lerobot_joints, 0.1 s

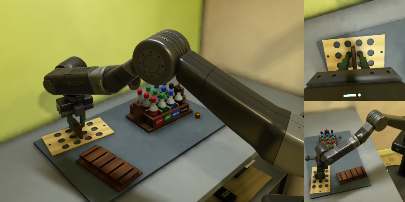R joints 24 74 29 -6 67 29, 740 -399 61, 13 -16 -98, -78 -63 0, 30. Torso joints 507. Base. Camera 396 431 621, 8 -87 -48, -100 -8 -2
{"j1.pos": 24.1, "j2.pos": 74.0, "j3.pos": 29.0, "j4.pos": -5.9, "j5.pos": 66.5, "j6.pos": 29.0, "grip.pos": 27, "t1.pos": 506.7, "forward.pos": 0.0, "left.pos": 0.0, "turn_left.pos": 0.0}

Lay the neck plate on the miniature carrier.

{"j1.pos": 24.1, "j2.pos": 74.1, "j3.pos": 28.7, "j4.pos": -5.9, "j5.pos": 66.6, "j6.pos": 29.0, "grip.pos": 0, "t1.pos": 506.7, "forward.pos": 0.0, "left.pos": 0.1, "turn_left.pos": 0.0}
